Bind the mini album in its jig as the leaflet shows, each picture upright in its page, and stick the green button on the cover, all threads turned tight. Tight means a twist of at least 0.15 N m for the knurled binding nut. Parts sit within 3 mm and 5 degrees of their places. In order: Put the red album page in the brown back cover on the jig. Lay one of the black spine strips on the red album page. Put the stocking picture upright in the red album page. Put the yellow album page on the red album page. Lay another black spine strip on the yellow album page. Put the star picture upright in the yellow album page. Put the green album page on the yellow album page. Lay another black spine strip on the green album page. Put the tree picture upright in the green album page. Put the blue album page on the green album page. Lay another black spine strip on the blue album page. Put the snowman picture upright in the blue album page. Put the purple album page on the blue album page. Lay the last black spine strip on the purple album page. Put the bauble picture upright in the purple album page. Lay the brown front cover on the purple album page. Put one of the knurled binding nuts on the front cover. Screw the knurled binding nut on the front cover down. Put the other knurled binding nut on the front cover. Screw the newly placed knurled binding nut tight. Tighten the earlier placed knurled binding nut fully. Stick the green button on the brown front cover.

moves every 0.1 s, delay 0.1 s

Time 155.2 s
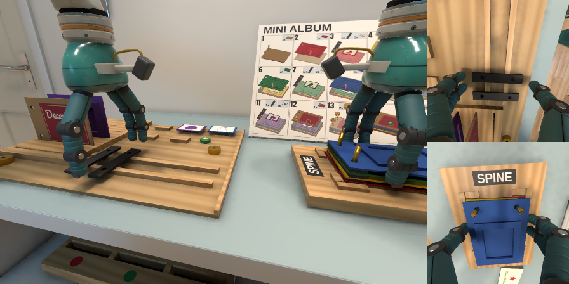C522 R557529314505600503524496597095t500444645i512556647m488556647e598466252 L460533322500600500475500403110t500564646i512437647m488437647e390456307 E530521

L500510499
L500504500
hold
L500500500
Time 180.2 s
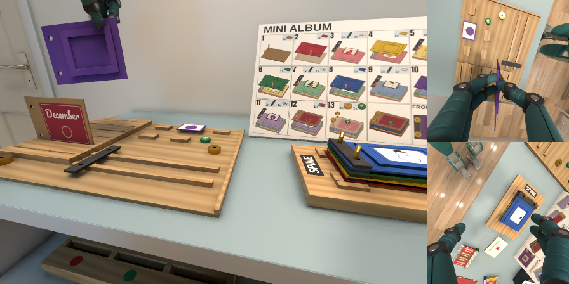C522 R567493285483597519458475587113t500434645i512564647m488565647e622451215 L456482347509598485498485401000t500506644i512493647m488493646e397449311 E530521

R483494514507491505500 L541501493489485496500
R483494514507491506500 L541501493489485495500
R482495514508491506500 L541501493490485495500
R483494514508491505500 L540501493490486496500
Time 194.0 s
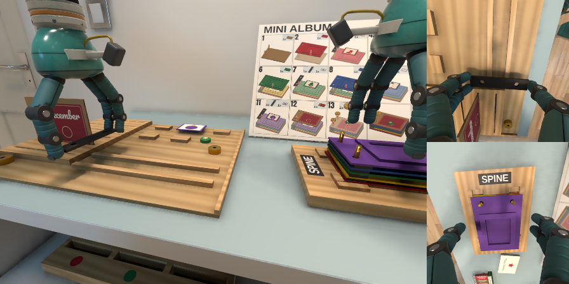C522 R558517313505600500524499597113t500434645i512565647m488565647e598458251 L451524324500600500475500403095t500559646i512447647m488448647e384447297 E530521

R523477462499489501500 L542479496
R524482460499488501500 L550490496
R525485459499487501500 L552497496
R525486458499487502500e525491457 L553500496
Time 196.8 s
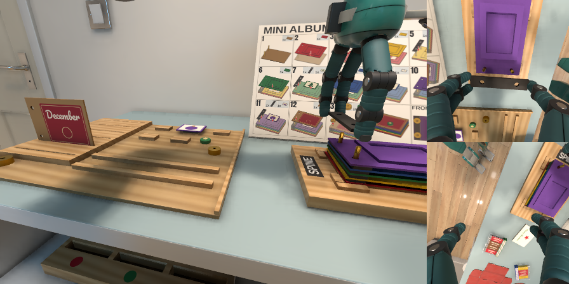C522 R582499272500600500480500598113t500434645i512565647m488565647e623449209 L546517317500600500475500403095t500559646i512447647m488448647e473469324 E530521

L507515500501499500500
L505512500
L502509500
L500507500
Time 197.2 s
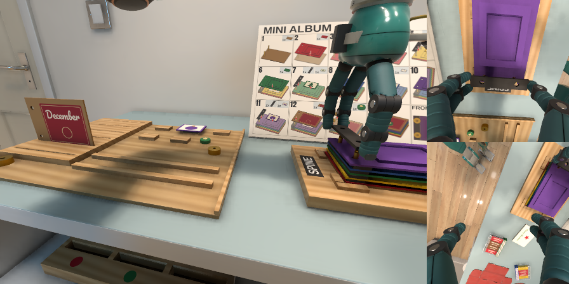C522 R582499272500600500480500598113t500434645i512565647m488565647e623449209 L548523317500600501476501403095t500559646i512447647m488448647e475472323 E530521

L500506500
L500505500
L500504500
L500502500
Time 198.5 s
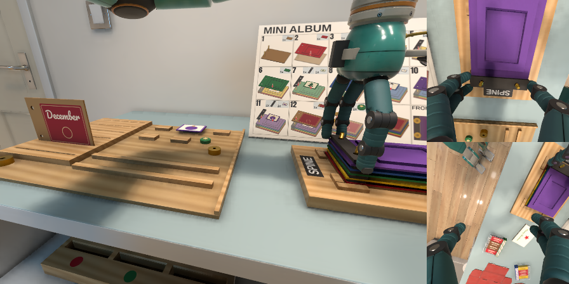C522 R582499272500600500480500598113t500434645i512565647m488565647e623449209 L548527317500600501476501403095t500559646i512447646m488448647e475474323 E530521

Lt500501500i500499500m500499500
Lt500502500i500497500m500498500
L500500500t500503500i500496500m500496500
Lt500505500i500493500m500492500
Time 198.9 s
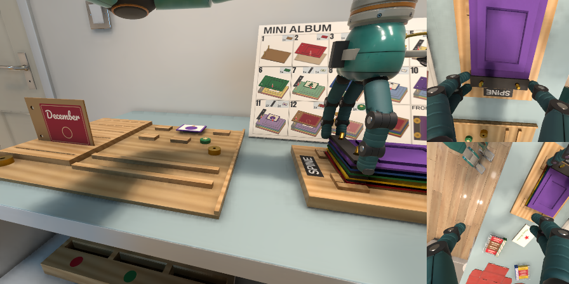C522 R582499272500600500480500598113t500434645i512565647m488565647e623449209 L548527317500600501476501403101t500562645i512444647m488445647e475474323 E530521

Lt500502500
hold
Lt500498500
hold
L500498500
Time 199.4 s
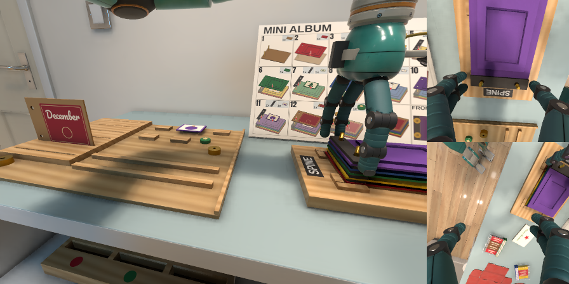C522 R582499272500600500480500598113t500434645i512565647m488565647e623449209 L548527317500600501476501403108t500564645i512439647m488439647e475474323 E530521

L500495500
L500490500e500491501
L500486500
L500485500
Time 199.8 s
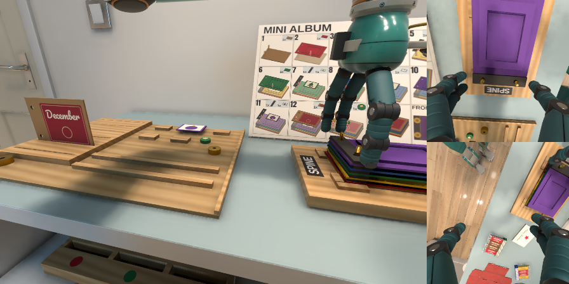C522 R582499272500600500480500598113t500434645i512565647m488565647e623449209 L548523317500600501476501403108t500563645i512439647m488438647e475471323 E530521

L500488500
L500493500
hold
hold
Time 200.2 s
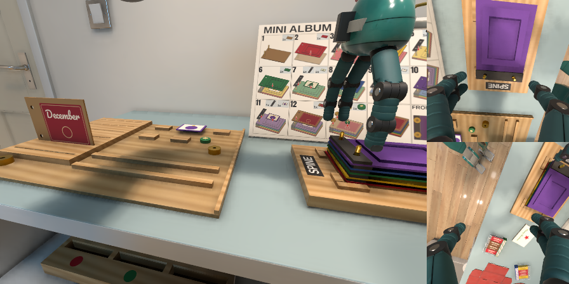C522 R582498273500600500480500598113t500434645i512565647m488565647e623449209 L548519317500600501476501403108t500563645i512439647m488438647e475469323 E530521

hold
L498496501t500491500i500509500m500508500
L496492503t500487500i500512500m500511500
L489490509i500512500m500511500
L481490516t500493500i500512500m500511500
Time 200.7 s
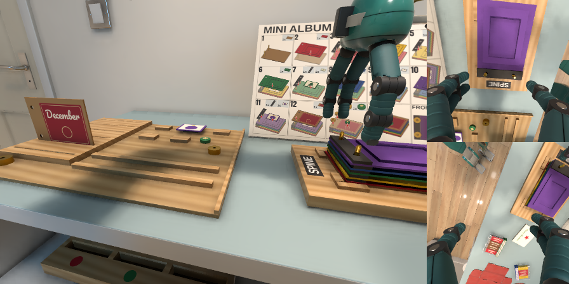C522 R582498272500600500480500598113t500434645i512565647m488565647e623449209 L547518318500600501476501403094t500556645i512445647m488445647e474468323 E530521

L473492523t500496500i500512500m500511500
L466496529t500496500i500512500m500512500
L463499532500501500500t500494500i500505500m500505500
L463501532t500492500i500504500m500505500e463497506
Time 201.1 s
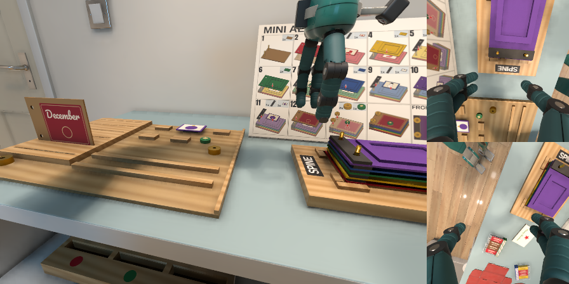C522 R582498272500600500480500598113t500434645i512565647m488565647e623449209 L536514327500600501476501403073t500549645i512460647m488458647e463467327 E530521

L463502532t500491500m500504500
L462502532t500501500i500503500m500503500
L462502532t500497500i500505500m500506500
L463502532500501500500t500499500i500501500m500501500
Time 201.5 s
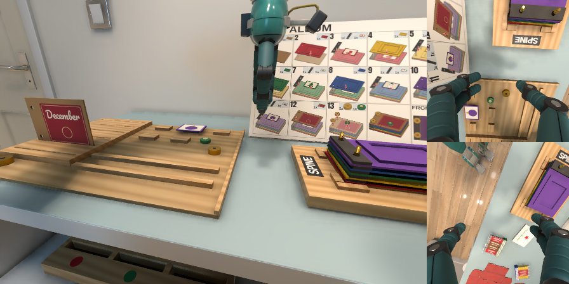C522 R582499272500600500480500598113t500434645i512565647m488565647e623449209 L518515343500600501475501403062t500542645i512464647m488463647e444467329 E530521

L463502532t500494500i500502500m500503500
L463502532t500497500i500499500m500499500
L463503532
L465505530e480497497
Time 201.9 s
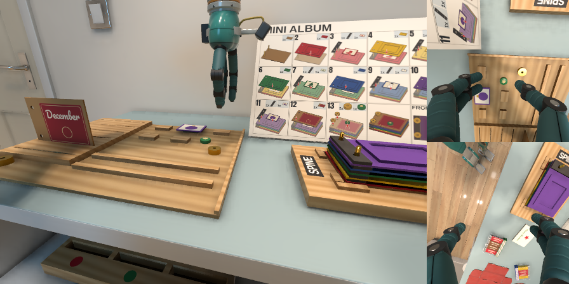C522 R582499272500600500480500598113t500434645i512565647m488565647e623449209 L503516355500600500474500403055t500538646i512465647m488465647e435467328 E530521

L470507526i500499500
L477509520500501501500
L486510512
L493508506
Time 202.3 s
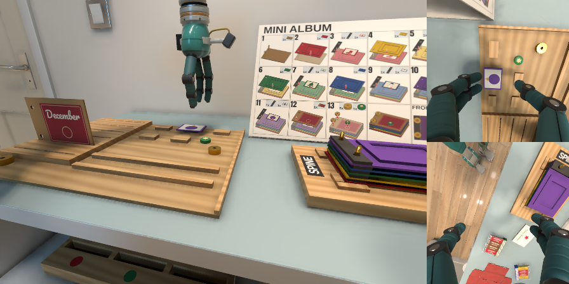C522 R582498272500600500480500598113t500434645i512565647m488565647e623449209 L489519367500600500474500404056t500538645i512465647m488465647e427467327 E530521

L497504502
hold
hold
hold
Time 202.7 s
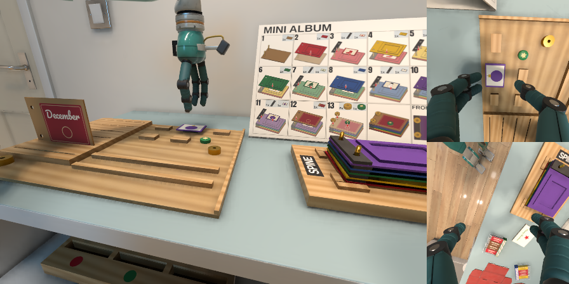C522 R582498272500600500480500598113t500434645i512565647m488565647e623449209 L488521368500600500474500404056t500538645i512465647m488465647e427467327 E530521

hold
L499504501
L498509502
L496517504
L495523506500499500500
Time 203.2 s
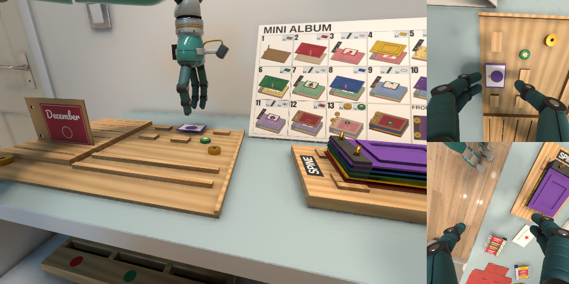C522 R582498272500600500480500598113t500434645i512565647m488565647e623449209 L487525369500600500474500404056t500538645i512465647m488465647e426469327 E530521

L495525505
L497524503
L498518502
L499511501
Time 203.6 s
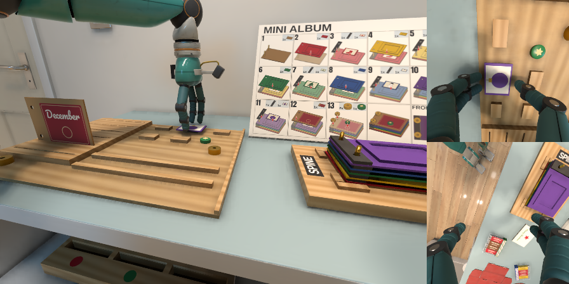C522 R582498272500600500480500598113t500434645i512565647m488565647e623449209 L485535370499600500475500403056t500538645i512464647m488465647e426474327 E530521

L500505500
hold
hold
Lt500496500i500504500m500504500
Lt500495500i500505500m500505500
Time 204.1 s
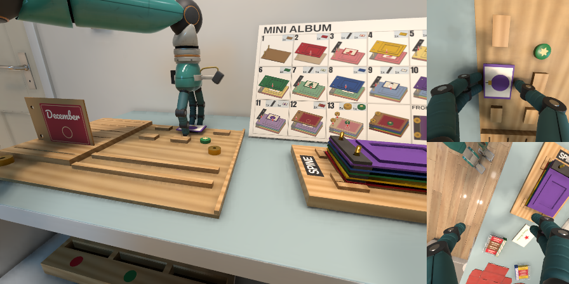C522 R582498272500600500480500598113t500434645i512565647m488565647e623449209 L485536370500600500475500403056t500538645i512465647m488464647e426474327 E530521

Lt500495500i500505500m500505500
Lt500498500i500501500m500501500
Lt500496499i500503499m500503499
Lt500493499i500505499m500505499
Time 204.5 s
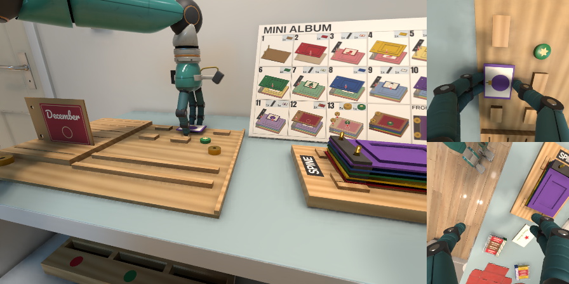C522 R582498272500600500480500598113t500434645i512565647m488565647e623449209 L485536370500600500475500403048t500533645i512468647m488468647e426474327 E530521

L500499500t500491498i500507499m500507499
L500495500
L500489500t500491498i500508499m500507499
L500478500
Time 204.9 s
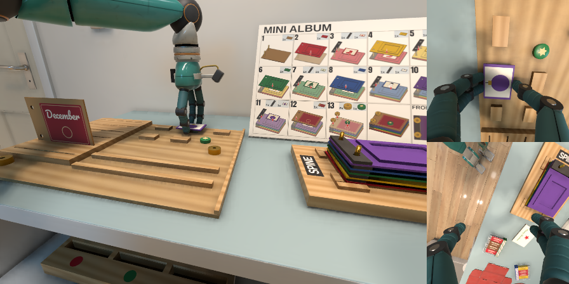C522 R582498272500600500480500598113t500434645i512565647m488565647e623449209 L485534370500600500475500403046t500532645i512469646m488469647e426473327 E530521

L502468499e500483500
L509462493
L518462486
L529472478
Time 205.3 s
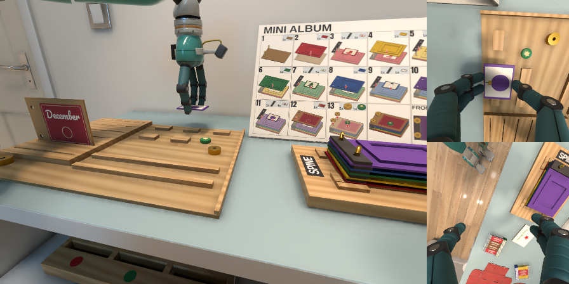C522 R582498272500600500480500598113t500434645i512565647m488565647e623449209 L490519367500600500475500403046t500532645i512469647m488469647e428466327 E530521

L538484471
L542494468
L543499468
L543501468e529500502
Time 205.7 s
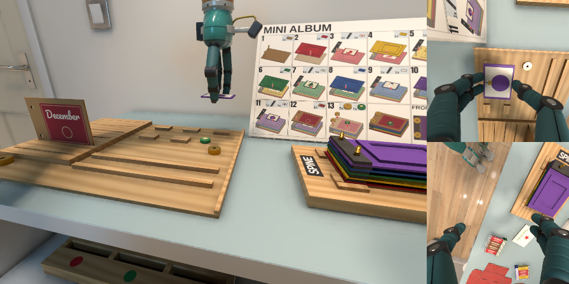C522 R582499272500600500480500598113t500434645i512565647m488565647e623449209 L505514356499600500475500403046t500532645i512469647m488469647e435466328 E530521

L542501468499500499500
L542501468
L542502468
L542502469
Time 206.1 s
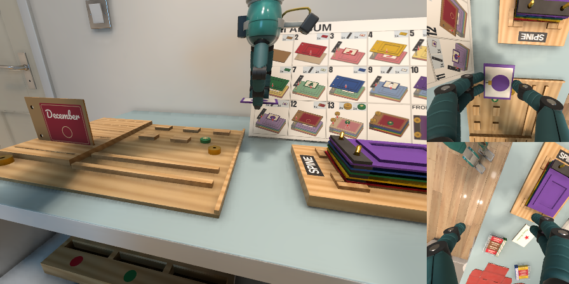C522 R582498273500600500480500598113t500434645i512565647m488565647e623448210 L526515340500600500475500403046t500532645i512469647m488469647e453467329 E530521

L542502469
L543502468
L543502467e541498488
L542502468e540496486
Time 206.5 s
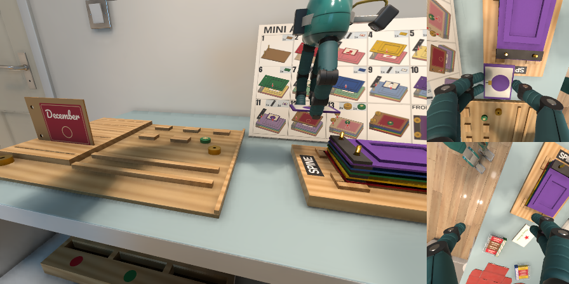C522 R582498272500600500480500598113t500434645i512565647m488565647e623449210 L542516328500600500475500403046t500532645i512469647m488469647e467468326 E530521

L540502469
L535504472
L529503478
L520504486
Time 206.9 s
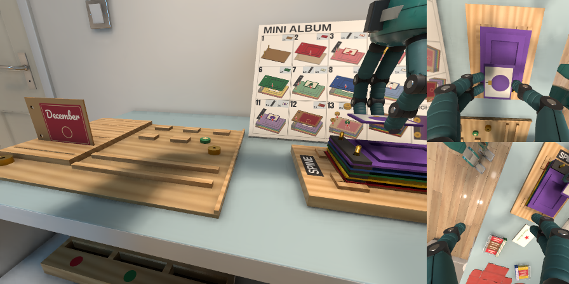C522 R582498272500600500480500598113t500434645i512565647m488565647e623449210 L560517315500600500475500403046t500532645i512469647m488469647e486467317 E530521

L511504492
L505503496
hold
L500500500500501500500
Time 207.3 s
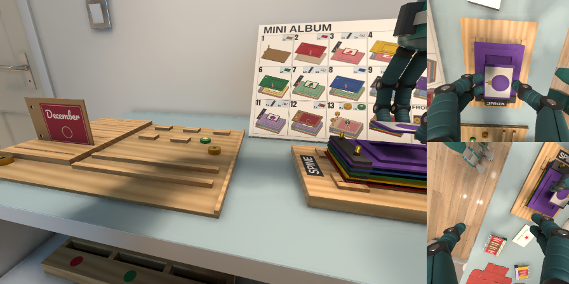C522 R582498273500600500480500598113t500434645i512565647m488565647e623449209 L563518312500600500475500403046t500532645i512469647m488469647e489468316 E530521

hold
hold
L502502500
L504506500500501499500
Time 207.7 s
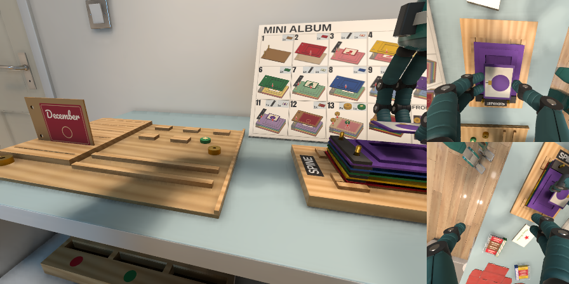C522 R582498273500600500480500598113t500434645i512565647m488565647e623449209 L564519313500600500474500403046t500532645i512469647m488469647e490468315 E530521

L504511500
L504513500501501499500
L502512500
L500508500
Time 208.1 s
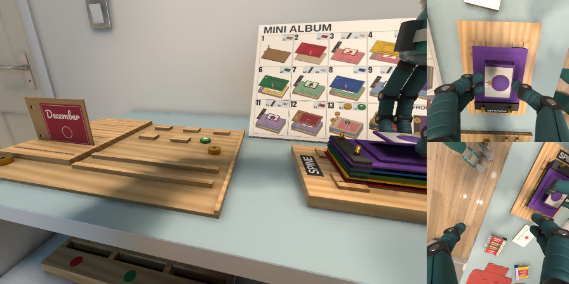C522 R582498272500600500480500598113t500434645i512565647m488565647e623449209 L565524312501600501472501404046t500532645i512469647m488469647e490471315 E530521

L500504500
hold
hold
L501501500
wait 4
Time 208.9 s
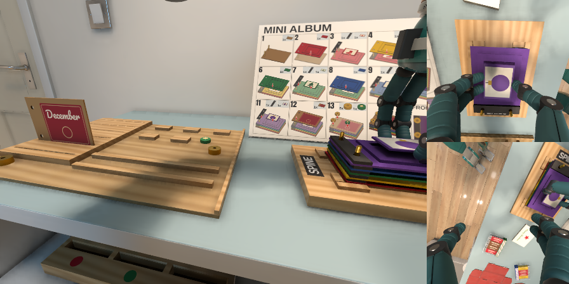C522 R582498272500600500480500598113t500434645i512565647m488565647e623449209 L565524312501600501472501404046t500532645i512469647m488469647e490471315 E530521

Lt500496499i500504499m500503499
Lt500499500i500501500m500501500
Lt500501500i500498500m500498500
Lt500504500i500495500m500496500
Lt500505500i500494500m500494500
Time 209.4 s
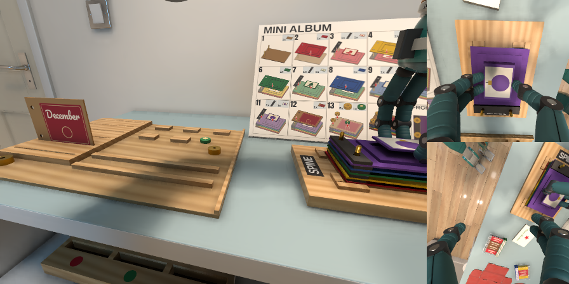C522 R582498272500600500480500598113t500434645i512565647m488565647e623449209 L565524312502600501472501404048t500533645i512468647m488468646e490471315 E530521

Lt500505500i500496500
Lt500504500
Lt500502500m500497500
L501498501
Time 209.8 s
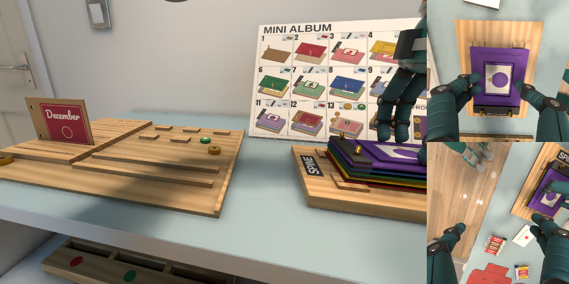C522 R582498272500600500480500598113t500434645i512565647m488565647e623449209 L565524312502600501472501404056t500538645i512464647m488465646e490471315 E530521

L500494501t500499500m500497501
L500488500m500499500
L500483500t500500501m500501500
L500483500
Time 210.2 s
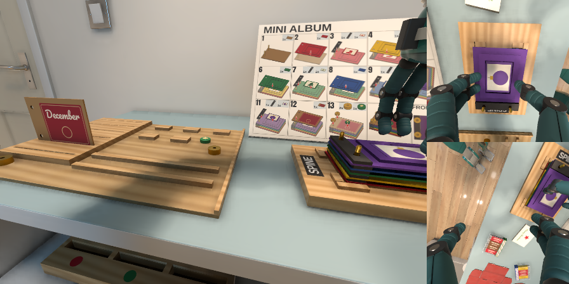C522 R582498272500600500480500598113t500434645i512565647m488565647e623449209 L565520313502600501472501404057t500537645i512464647m488463646e491469315 E530521

L500487500
L500492500
hold
hold
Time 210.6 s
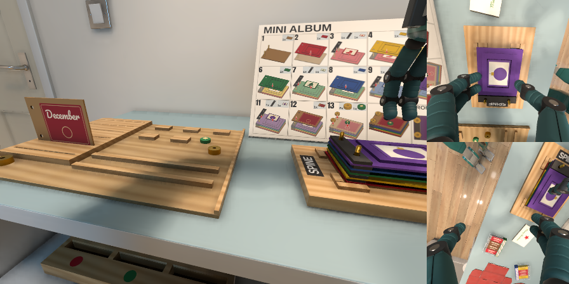C522 R582498272500600500480500598113t500434645i512565647m488565647e623449209 L566516313502600501472501404057t500538646i512464647m488463646e491467315 E530521

L500500500
hold
L499498500t500491499i500508500m500508500
L497494500t500488499i500512500m500512500
L490489502t500488500i500512500m500512500
L480487504t500488500i500512500m500512500e481492512
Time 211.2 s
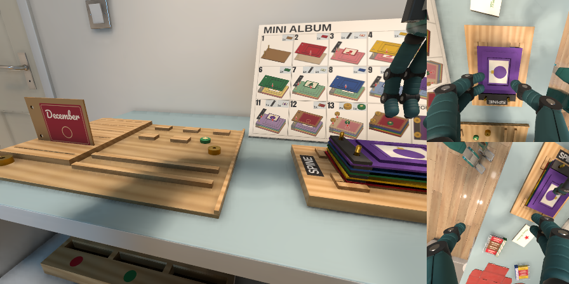C522 R582498272500600500480500598113t500434645i512565647m488565647e623449209 L564513313502600501473502404037t500527645i512474647m488473647e489466316 E530521

L468488507t500499500i500501500m500501500e470493517
L458490510t500496499i500504499m500504499e461497520
L452493511t500496500i500505500m500505500e455500519
L450497511t500496500i500505500m500504500e452502517
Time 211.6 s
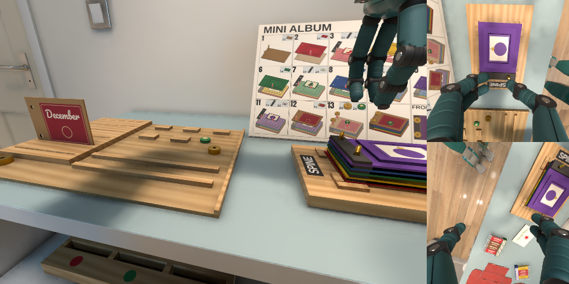C522 R582498272500600500480500598113t500434645i512565647m488565647e623449209 L546509317502600501473502404025t500521645i512480646m488479646e473464324 E530521

L450496511t500497500m500504500e452500513
L450499511t500497499i500502499e452501510
L450497511500499501500t500499500i500501500m500502500
L449499511t500498500i500502500
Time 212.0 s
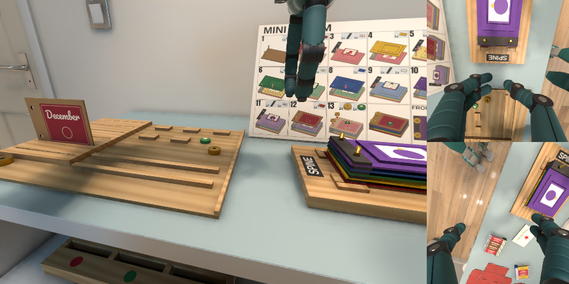C522 R582499272500600500480500598113t500434645i512565647m488565647e623449209 L524508321502600501473501404018t500518645i512483646m488483646e451464329 E530521

L450498511t500495499i500504499m500503499
L450498511t500501500i500500501m500500501
L450497511t500502501i500499501
L450498511m500499501
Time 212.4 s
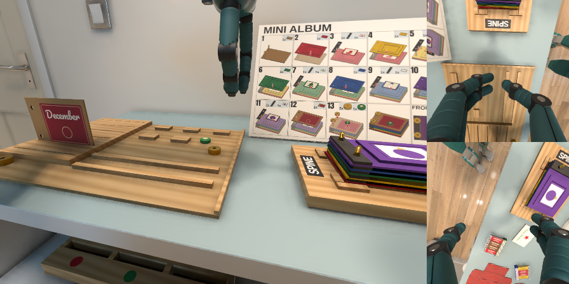C522 R582499272500600500480500598113t500434645i512565647m488565647e623449209 L502507326502600501473501404016t500517645i512484647m488483647e428463327 E530521

L450498511i500499500
L449498511e451486480
L449498511
L450498511500499501500
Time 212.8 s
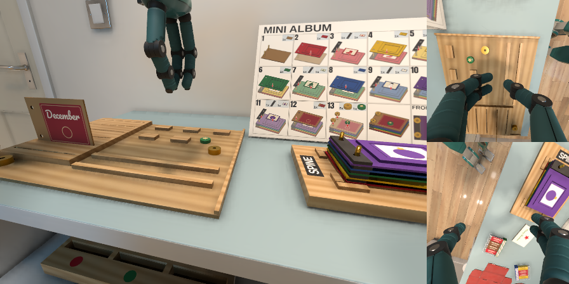C522 R582499272500600500480500598113t500434645i512565647m488565647e623449209 L480506330501600500473501404018t500518646i512483647m488483647e406458318 E530521

L450498511
L450497511500500501500
L449497511
L450498511
